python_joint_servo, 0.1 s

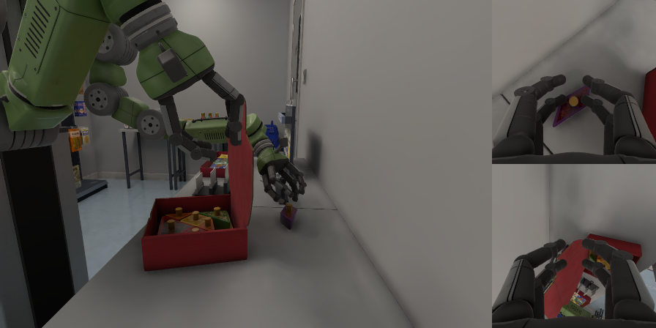R joints 16 -12 78 67 93 -151 -141, 540 -210 1029, 37 38 -85, -80 -33 -50, 24, tips 18 -20 146, 18 20 147, -18 20 147, -18 -20 146. L joints 7 -12 64 43 62 -77 53, 643 117 840, 55 -52 -65, -69 -72 0, 24, tips 18 20 146, 18 -20 146, -18 -20 147, -18 20 146. Torso joints 669. Base. Camera 654 -579 1083, -19 96 -23, 98 20 1
right.servo_j([0.285, -0.201, 1.367, 1.174, 1.630, -2.638, -2.469])
right.gripper.move(0.024)
right.move_thumb(0.018, -0.020, 0.146)
right.move_index(0.018, 0.020, 0.147)
right.move_middle(-0.018, 0.020, 0.147)
right.move_ring(-0.018, -0.020, 0.146)
left.servo_j([0.121, -0.207, 1.117, 0.744, 1.082, -1.336, 0.923])
left.gripper.move(0.024)
left.move_thumb(0.018, 0.020, 0.146)
left.move_index(0.018, -0.020, 0.146)
left.move_middle(-0.018, -0.020, 0.147)
left.move_ring(-0.018, 0.020, 0.146)
torso.move(0.669)
base.move(0.000, 0.000, 0.000)

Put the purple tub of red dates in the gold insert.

right.move_index(0.018, 0.020, 0.146)
right.move_middle(-0.018, 0.021, 0.147)
left.servo_j([0.118, -0.194, 1.078, 0.733, 1.079, -1.299, 0.884])
left.gripper.move(0.025)
